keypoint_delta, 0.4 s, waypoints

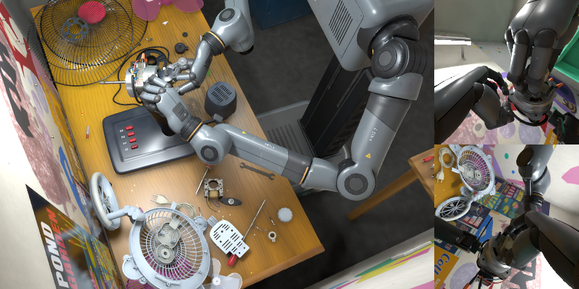R -94 976 579, -95 28 -12, 12 1 -99, 29, tips 15 24 123, 26 70 125, 6 70 126, -14 43 57. L -146 953 524, -83 38 41, 21 89 -40, 4, tips 17 -32 108, 25 -61 109, 6 -44 75, -13 -41 66. Base. Camera 1384, 3 93 38, 100 -4 0

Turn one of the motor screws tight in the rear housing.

R501499501502500486498500515t511556466i497466486m500466482r500500500 L495510502500496502501504498t500500500i500500500m500500500r500500500 B500500500
